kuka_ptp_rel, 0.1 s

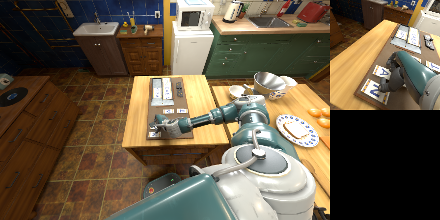R joints 48 54 -97 118 -4 -54 125, 441 -88 26, 13 43 -89, 96 -28 1, 27, tips 16 18 106, 16 76 108, 6 44 74, -10 40 66, -22 39 59. Torso joints 833. Base. Head -22 56. Camera 119 -31 682, 52 -21 -83, -38 -93 0

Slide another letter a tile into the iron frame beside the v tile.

PTP_REL {A1 -0.61, A2 -0.50, A3 0.09, A4 -0.98, A5 -0.63, A6 0.42, A7 0.32}
GRIP(27.2)
